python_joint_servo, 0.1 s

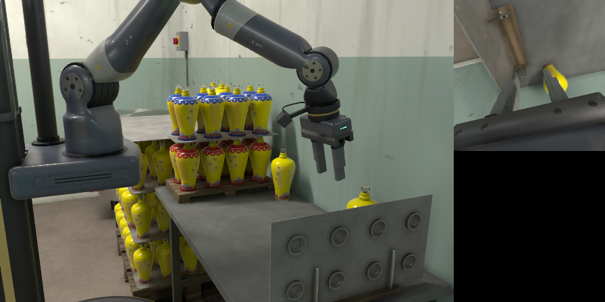R joints 44 56 62 11 55 -54, 519 -386 267, 21 2 -98, -8 100 1, 48. Torso joints 472. Base. Camera 25 -1059 504, 35 91 -23, 93 -36 -1
arm.servo_j([0.760, 0.971, 1.085, 0.199, 0.956, -0.940])
arm.gripper.move(0.048)
torso.move(0.472)
base.move(0.000, 0.000, 0.000)

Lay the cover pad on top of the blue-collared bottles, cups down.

arm.servo_j([0.803, 1.088, 0.900, 0.192, 1.013, -0.927])
